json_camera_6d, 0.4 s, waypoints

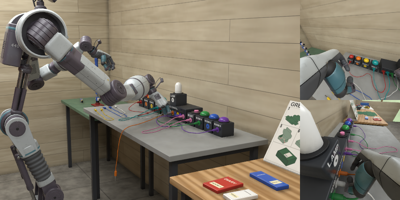R 112 97 2445, 34 81 47, 33 37 -87, 13, tips 25 36 133, 25 84 135, 9 55 91. L -263 -199 2577, 44 90 -2, -39 17 -91, 10, tips 25 -37 133, 26 -80 135, 9 -55 93. Base. Camera 553, -1 -98 -17
{"right": {"position": [0.112, 0.097, 2.445], "rotation": [0.879, -0.454, 0.147, 0.334, 0.366, -0.868], "gripper": 0.013, "thumb": [0.025, 0.036, 0.133], "index": [0.025, 0.084, 0.135], "middle": [0.009, 0.055, 0.091]}, "left": {"position": [-0.263, -0.199, 2.577], "rotation": [0.813, -0.402, -0.422, -0.386, 0.170, -0.907], "gripper": 0.010, "thumb": [0.025, -0.037, 0.133], "index": [0.026, -0.080, 0.135], "middle": [0.009, -0.055, 0.093]}, "base": [0.000, 0.000, 0.000]}

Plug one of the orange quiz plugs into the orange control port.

{"right": {"position": [0.105, 0.081, 2.436], "rotation": [0.877, -0.458, 0.149, 0.336, 0.360, -0.870], "gripper": 0.014, "thumb": [0.024, 0.033, 0.134], "index": [0.025, 0.080, 0.135], "middle": [0.009, 0.055, 0.092]}, "left": {"position": [-0.262, -0.200, 2.577], "rotation": [0.813, -0.402, -0.422, -0.386, 0.171, -0.907], "gripper": 0.010, "thumb": [0.024, -0.037, 0.134], "index": [0.026, -0.080, 0.135], "middle": [0.009, -0.055, 0.092]}, "base": [0.000, 0.000, 0.000]}
